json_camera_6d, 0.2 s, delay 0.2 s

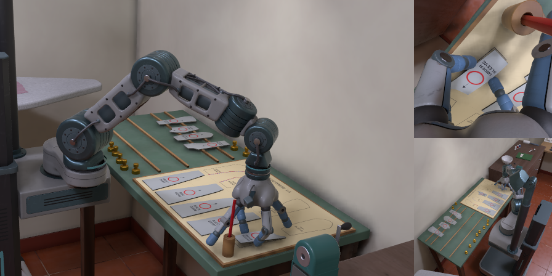R 109 237 1515, -6 93 36, -50 -34 80, 36, tips 0 -28 157, 117 0 144, 0 27 156, -111 0 148. Base. Camera 770, 7 -93 -35
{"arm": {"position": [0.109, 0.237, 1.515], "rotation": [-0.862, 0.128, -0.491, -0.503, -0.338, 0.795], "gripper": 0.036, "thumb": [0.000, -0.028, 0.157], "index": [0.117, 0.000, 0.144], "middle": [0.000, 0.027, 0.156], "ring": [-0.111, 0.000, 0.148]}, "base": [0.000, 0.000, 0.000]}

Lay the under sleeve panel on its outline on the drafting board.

{"arm": {"position": [0.109, 0.237, 1.516], "rotation": [-0.862, 0.128, -0.491, -0.503, -0.337, 0.796], "gripper": 0.035, "thumb": [0.000, -0.028, 0.157], "index": [0.117, 0.000, 0.144], "middle": [0.000, 0.027, 0.157], "ring": [-0.111, 0.000, 0.148]}, "base": [0.000, 0.000, 0.000]}
